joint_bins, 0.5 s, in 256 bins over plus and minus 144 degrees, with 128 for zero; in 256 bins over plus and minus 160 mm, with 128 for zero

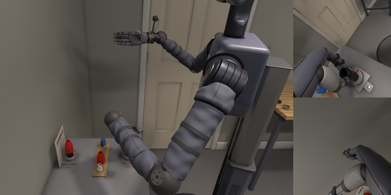R joints 22 49 -6 124 -112 35 -78, 542 -177 516, 27 95 17, 95 -23 -20, 96, tips 15 -12 123, 21 106 124, 4 106 125, -13 107 122, -28 104 102. L joints 21 38 -40 105 72 -75 -57, 402 124 86, 1 1 -100, 8 100 1, 22, tips 15 -28 124, 23 -64 125, 6 -66 125, -10 -41 57, -22 -41 52. Torso joints 859. Base. Camera 144 831 741, 22 -85 -47, -96 -28 6

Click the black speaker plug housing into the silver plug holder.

128 128 128 128 128 128 128 255 128 128 128 128 128 128 128 128 128 128 128 128 128 128 128 128 128 128 128 128 128 127 19 128 128 128 128 128 128 128 128 128 128 127 127 128 127 127 128 128 128 128
